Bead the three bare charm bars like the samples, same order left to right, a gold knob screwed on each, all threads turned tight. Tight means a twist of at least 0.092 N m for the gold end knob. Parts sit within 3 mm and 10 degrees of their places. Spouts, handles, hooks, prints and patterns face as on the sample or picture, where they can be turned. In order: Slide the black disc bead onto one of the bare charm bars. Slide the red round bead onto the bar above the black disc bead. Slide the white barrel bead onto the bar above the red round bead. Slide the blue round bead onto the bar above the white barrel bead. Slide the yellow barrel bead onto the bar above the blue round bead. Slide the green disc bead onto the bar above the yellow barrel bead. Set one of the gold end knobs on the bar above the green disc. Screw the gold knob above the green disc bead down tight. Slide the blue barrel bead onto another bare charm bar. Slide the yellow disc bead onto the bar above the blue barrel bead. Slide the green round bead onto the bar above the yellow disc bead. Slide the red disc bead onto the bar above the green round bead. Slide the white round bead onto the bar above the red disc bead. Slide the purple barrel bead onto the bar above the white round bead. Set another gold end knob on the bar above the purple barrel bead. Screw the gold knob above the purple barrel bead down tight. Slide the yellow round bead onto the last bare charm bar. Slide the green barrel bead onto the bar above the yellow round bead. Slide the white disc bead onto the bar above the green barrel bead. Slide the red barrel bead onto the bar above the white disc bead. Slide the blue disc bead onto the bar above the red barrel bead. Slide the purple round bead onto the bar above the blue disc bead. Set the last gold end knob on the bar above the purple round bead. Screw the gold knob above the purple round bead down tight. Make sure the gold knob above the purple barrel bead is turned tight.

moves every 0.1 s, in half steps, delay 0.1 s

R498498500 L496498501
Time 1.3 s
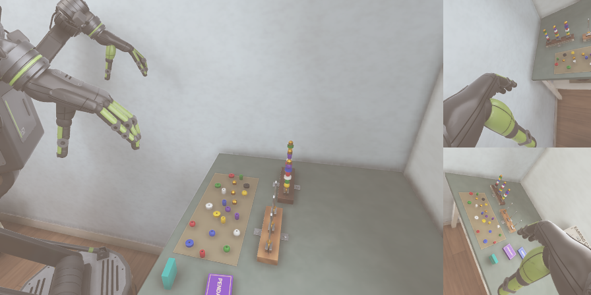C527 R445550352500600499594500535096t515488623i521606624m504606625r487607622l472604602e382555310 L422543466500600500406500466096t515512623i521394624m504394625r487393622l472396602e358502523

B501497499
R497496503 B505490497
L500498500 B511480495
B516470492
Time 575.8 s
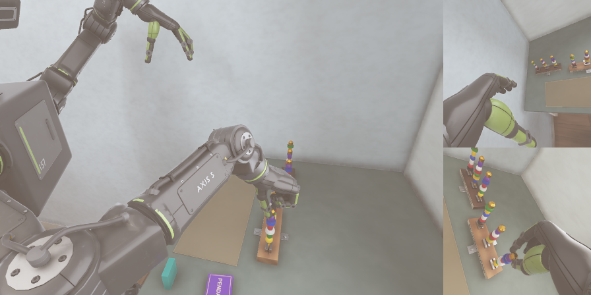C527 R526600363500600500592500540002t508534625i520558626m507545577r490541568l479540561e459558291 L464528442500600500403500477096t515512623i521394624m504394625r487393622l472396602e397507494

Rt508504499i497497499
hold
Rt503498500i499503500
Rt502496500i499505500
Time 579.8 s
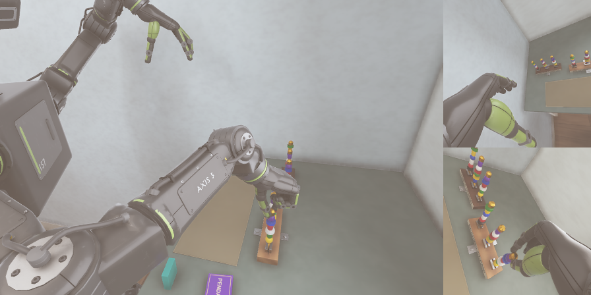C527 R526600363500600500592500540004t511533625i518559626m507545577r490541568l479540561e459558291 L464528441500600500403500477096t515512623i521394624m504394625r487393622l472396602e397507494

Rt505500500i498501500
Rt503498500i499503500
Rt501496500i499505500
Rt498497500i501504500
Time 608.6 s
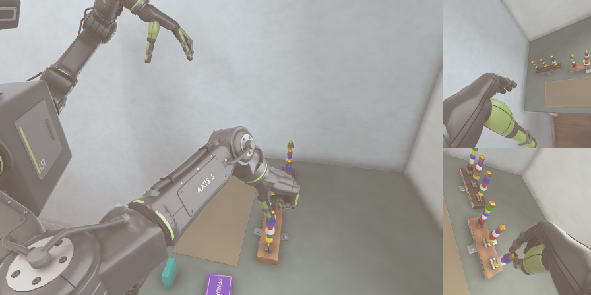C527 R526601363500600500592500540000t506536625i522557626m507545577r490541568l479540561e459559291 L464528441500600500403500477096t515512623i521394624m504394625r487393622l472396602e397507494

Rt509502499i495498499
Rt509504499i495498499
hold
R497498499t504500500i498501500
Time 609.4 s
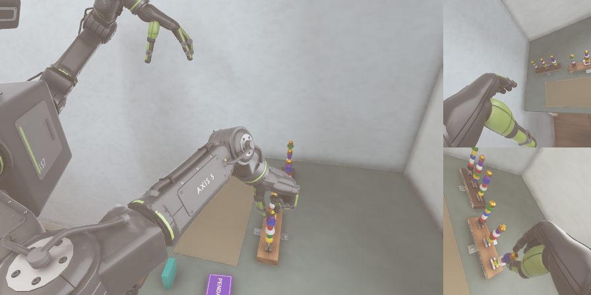C527 R526601363500600500592500540010t516529625i516564626m507545577r490541568l479540561e459559291 L464528441500600500403500477096t515512623i521394624m504394625r487393622l472396602e397507494

R498498501t488503500i511497500
Rt487506500i511494500
Rt493507499i507494499
Rt499507499i501494499
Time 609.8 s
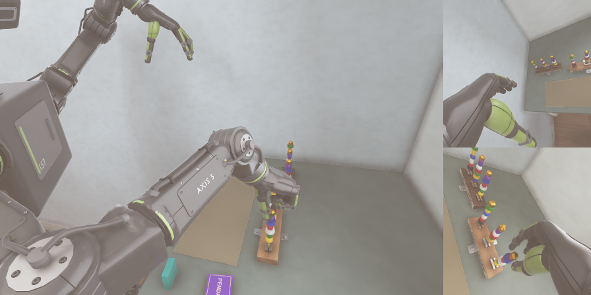C527 R526601363500600500592500540003t502534625i528559626m507545577r490541568l479540561e459559291 L464528441500600500403500477096t515512623i521394624m504394625r487393622l472396602e397507494

Rt504507499i497494499
Rt505506499i496494499
Rt505503500i497497500
Rt505502500
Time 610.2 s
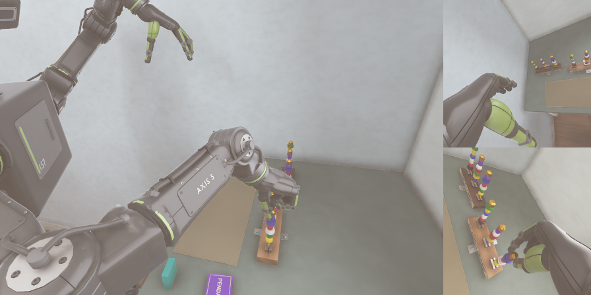C527 R526601363500600500592500540000t504537625i525555626m507545577r490541568l479540561e459559291 L464528441500600500403500477096t515512623i521394624m504394625r487393622l472396602e397507494

Rt506502500i497499499
Rt507501500i496499499
Rt508501500i495499499
Rt509502499i495499499
Rt509503499i495498499
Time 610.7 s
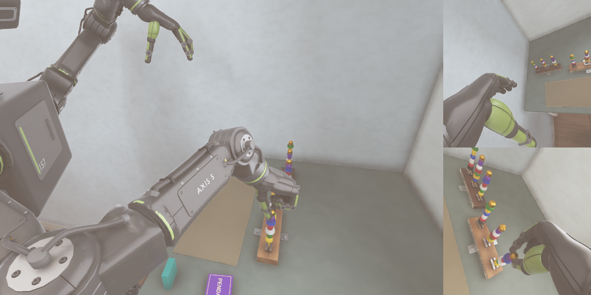C527 R526601364500600500592500540002t508534625i521557626m507545577r490541568l479540561e459559291 L464528442500600500403500477096t515512623i521394624m504394625r487393622l472396602e397507494

Rt507504499
Rt506505499
Rt503503499i499498499
Rt502499499i499502499
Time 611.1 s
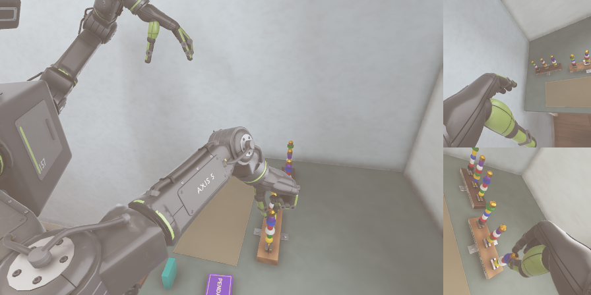C527 R526601363500600500592500540005t515533625i516559626m507545577r490541568l479540561e459559291 L464528442500600500403500477096t515512623i521394624m504394625r487393622l472396602e397507494

Rt501496500i499505500
Rt501496500
Rt500497500
hold
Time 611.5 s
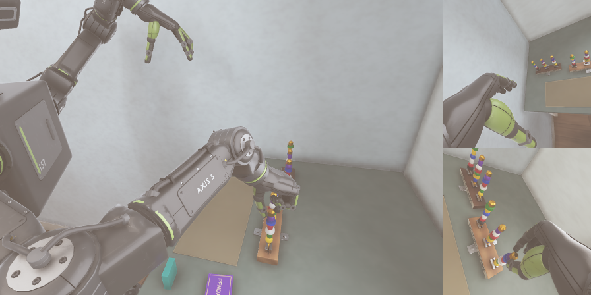C527 R526601363500600500592500540011t516528625i515564626m507545577r490541568l479540561e459559291 L464528441500600500403500477096t515512623i521394624m504394625r487393622l472396602e397507494

Rt499499500i501501500
Rt500501500i500500499
Rt499500500m500499499r500500499
Ri499501500m500499498r500500498l500499499
Rt499500499
Rt500499500i500502501
Rt499493501i500508502m499499505
Rt500483502i502520502m498509529r500499500
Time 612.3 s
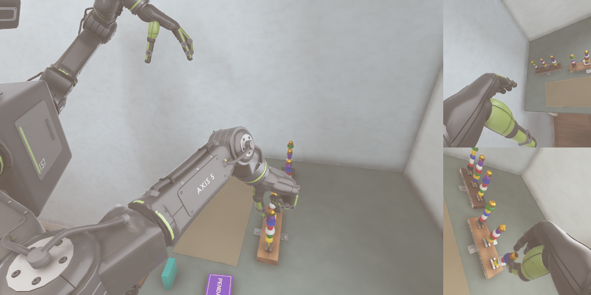C527 R526601363500600500592500540014t515527625i515567626m506544576r490541567l479539560e459559291 L464528441500600500403500477096t515512623i521394624m504394625r487393622l472396602e397507494

Rt500470501i503526501m497535546
Rt501468498i507529498m499557541
Rt500477497i506516498m502553520l500500499
Rt500488497i505512497
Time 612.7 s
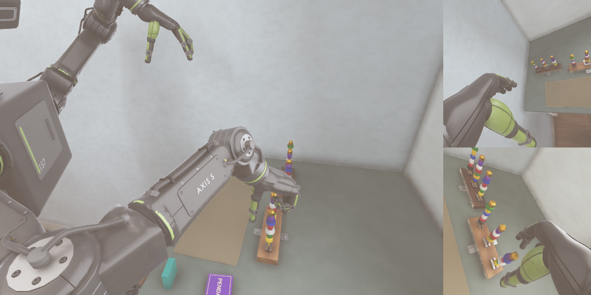C527 R526601363500600500592500540090t515493624i521600626m505595626r490540567l479539560e459559291 L464528441500600500403500477096t515512623i521394624m504394625r487393622l472396602e397507494

Rm502511499
hold
Rt500509501i500490500m500491499
Rt500516501i500486501m500488500
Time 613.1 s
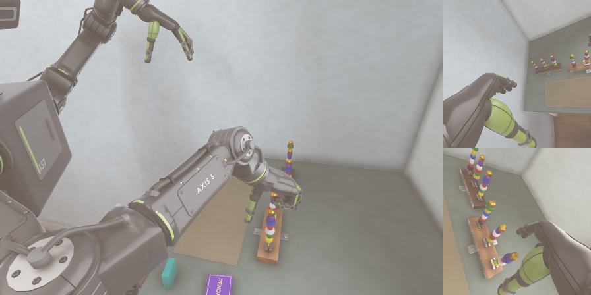C527 R526601363500600500592500540096t515490624i523602625m506604625r490540567l478539559e459559291 L464528441500600500403500477096t515512623i521394624m504394625r487393622l472396602e397507494

Rt500515501i500487500m500488500
Rt500511500i501495500m500488500
Ri500495500m500495500
Ri500496500m500495500
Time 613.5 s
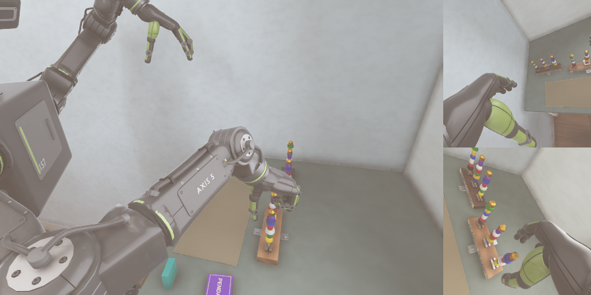C527 R526601363500600500592500540067t515507624i524589625m506588625r490540567l478539559e459559291 L464528441500600500403500477096t515512623i521394624m504394625r487393622l472396602e397507494

Rt500505500i500498500m500499500r500500499
Rt499500500i500498500m500498500
Rt500504500i500497500m500498500
Rt500501500i500498500
Rt500511500i500488500m500488500
Rt500511500i500488500m500488500
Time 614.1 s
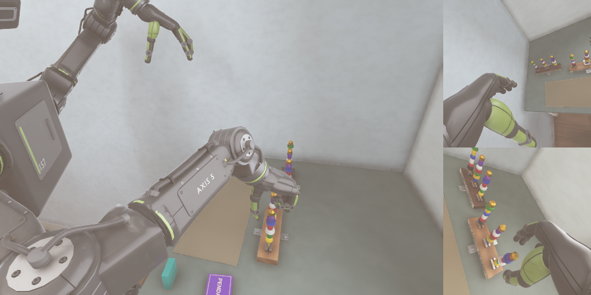C527 R526601363500600500592500540055t515513625i524582626m506583626r490540566l478539559e459559291 L464528441500600500403500477096t515512623i521394624m504394625r487393622l472396602e397507494

Rt500511500i500488500m500488500
Rt500510500i500489500m500488500
Rt500504500i500495500m500495500
Rt500503500i500495500m500495500
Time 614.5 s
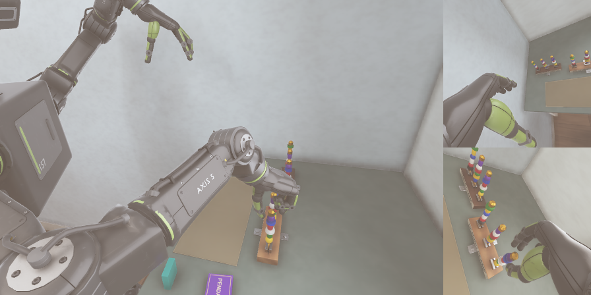C527 R526601363500600500592500540027t515526625i524567626m506568626r490540566l478539559e459559291 L464528441500600500403500477096t515512623i521394624m504394625r487393622l472396602e397507494

Rt500504499i500497499m500497499
Rt501513496i499493498m500493497r500501498l500500498
Rt500502500i500499500m500499500r499500500l501500500
Rt500506498i500497499m500497499r500500499l501500499
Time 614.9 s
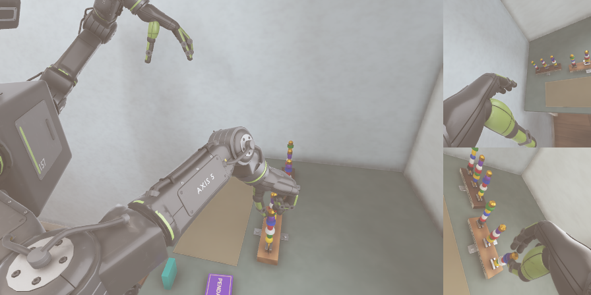C527 R526601363500600500592500540015t516532623i523562624m506563624r490540565l479539558e459559291 L464528441500600500403500477096t515512623i521394624m504394625r487393622l472396602e397507494

Rt501511497i499495499m500495499r500500497l501501498
Rt500497501i500503501m500502501r500500501l500500501
Rt499494502
Rt499493502r500500502
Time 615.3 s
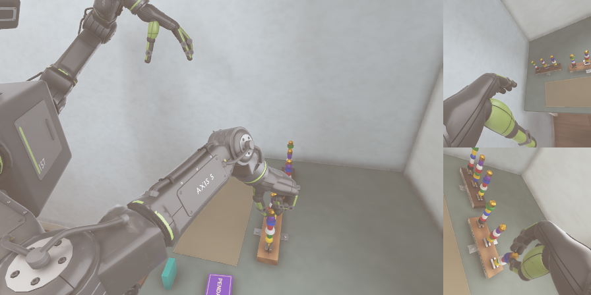C527 R526601363500600500592500540018t515531624i523564625m506564625r490540565l479539559e459559291 L464528441500600500403500477096t515512623i521394624m504394625r487393622l472396602e397507494

Rt500497501r500500501
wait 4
R497498499
hold
hold
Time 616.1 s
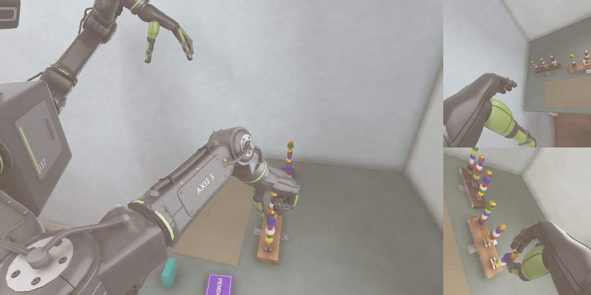C527 R526601363500600500592500540023t515528625i523565626m506565625r490540566l479539560e459559291 L464528441500600500403500477096t515512623i521394624m504394625r487393622l472396602e397507494

R497500499t500506500i500496500m500496500
R497502497501500502500t500507500i500494500m500495500
Rt500507500i500494500m500495500
Rt500506500i500494500m500495500
R498498501t500506500i500499500m500495500
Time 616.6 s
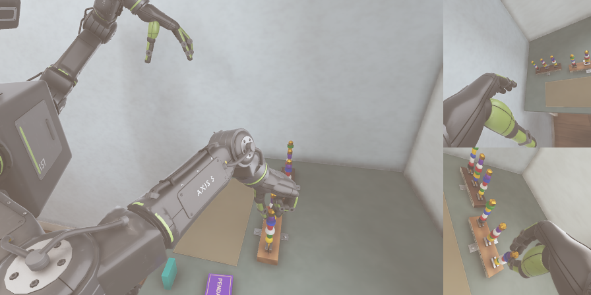C527 R526602363499600500592501540011t515534625i524560626m506560625r490540566l479539560e459559291 L464528441500600500403500477096t515512623i521394624m504394625r487393622l472396602e397507494

Rt500501499m500494500
Rt501508497i499495498m500497498
Rt502516494i499490497m499494496r500500497l500500498
Rt502520493i498489497m499493496l501500497
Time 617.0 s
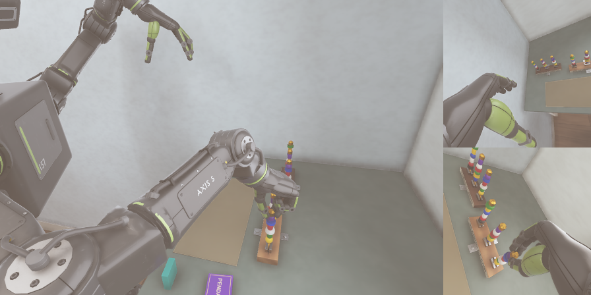C527 R526602363499600500592501540008t515535625i524558626m506558625r490540565l479539559e459559291 L464528441500600500403500477096t515512623i521394624m504394625r487393622l472396602e397507494

Rr500500497
Rm500493496r500500497l501501497
R498496501500504500500t503519493i498491496m500492496r500500497
R498496501497524499500i498490496r500500497l500500498
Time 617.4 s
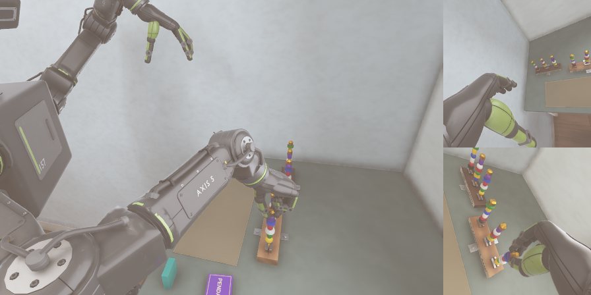C527 R526602363499600500592501539006t514536625i524558626m506558625r490540561l479540555e459559291 L464528442500600500403500477096t515512623i521394624m504394625r487393622l472396602e397507494

R498496501497544499500t503520492r500500497l500500498
R498496501500554500500l500500498
R499496498500552500500t503521492r500501497l500501498
R499496498499532498500m499491496l500501498
